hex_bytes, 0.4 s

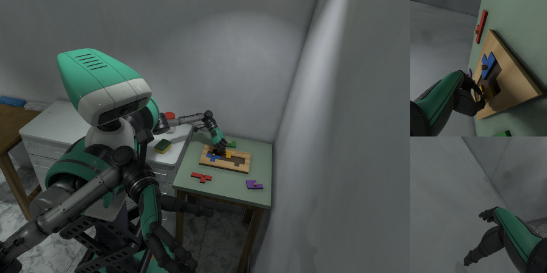R 27 446 291, 93 23 -28, -27 -8 -96, 96, tips 15 -12 123, 21 106 124, 4 106 125, -13 107 122, -28 104 102. L 199 1057 1270, 67 74 -5, 3 4 100, 6, tips 15 -32 124, 16 -60 125, 7 -45 63, -10 -43 56, -22 -42 51. Base. Camera 1097, 5 61 79, 100 -8 0

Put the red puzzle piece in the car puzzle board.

80080080080080080000080080080080080080080080080080080080080080080074E6B263A8B087D8FCD8580083F8027F47B380280180E85F8028208537FA810833800800800
